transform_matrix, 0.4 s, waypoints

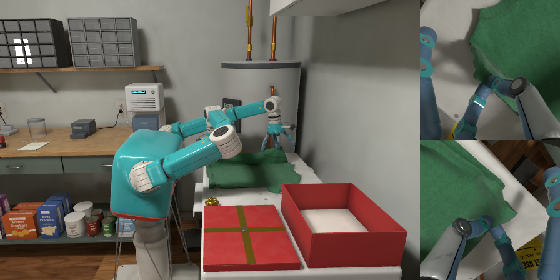R 324 57 74, 0 25 -97, 5 97 25, 0, tips 0 -4 123, 75 0 122, 0 8 126, -75 0 122. L 639 75 95, 16 0 -99, 4 -100 1, 0, tips 0 5 123, 75 0 122, 0 -7 125, -76 0 122. Base. Camera 306 -1214 529, 0 96 -29, 100 -1 -2
right matrix: -0.999 0.048 -0.002 0.324 0.046 0.968 0.247 0.057 0.014 0.247 -0.969 0.074; gripper: 0.000; thumb: 0.000 -0.004 0.123; index: 0.075 0.000 0.122; middle: 0.000 0.008 0.126; ring: -0.075 0.000 0.122
left matrix: 0.986 0.043 0.160 0.639 0.044 -0.999 -0.003 0.075 0.160 0.010 -0.987 0.095; gripper: 0.000; thumb: 0.000 0.005 0.123; index: 0.075 0.000 0.122; middle: 0.000 -0.007 0.125; ring: -0.076 0.000 0.122
base: 0.000 0.000 0.000

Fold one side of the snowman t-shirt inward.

right matrix: -0.999 0.049 -0.004 0.325 0.045 0.946 0.320 0.029 0.020 0.320 -0.947 0.058; thumb: 0.000 0.031 0.086; middle: 0.000 -0.038 0.063; ring: -0.076 0.000 0.122
left matrix: 0.983 0.010 0.185 0.640 0.011 -1.000 -0.004 0.036 0.185 0.006 -0.983 0.077; thumb: 0.000 -0.030 0.088; index: 0.076 0.000 0.121; middle: 0.000 0.038 0.064; ring: -0.075 0.000 0.122
